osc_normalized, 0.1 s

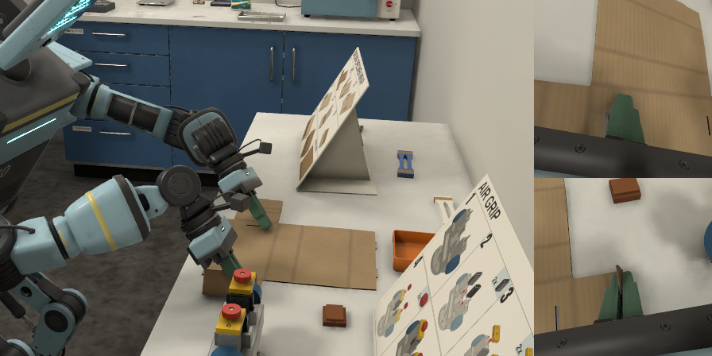R 745 -218 25, 60 -4 -80, 17 -97 18, 3. L 700 41 18, 63 -20 -75, 0 -97 26, 0. Base. Camera 1056 -1151 640, -26 88 -39, 95 30 2

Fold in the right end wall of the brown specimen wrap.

[-0.008, 0.034, 0.030, -0.127, -0.025, 0.004, 0.95, 0.000, 0.000, 0.000, 0.000, 0.000, 0.000, 1.00, 0.000, 0.000, 0.000]
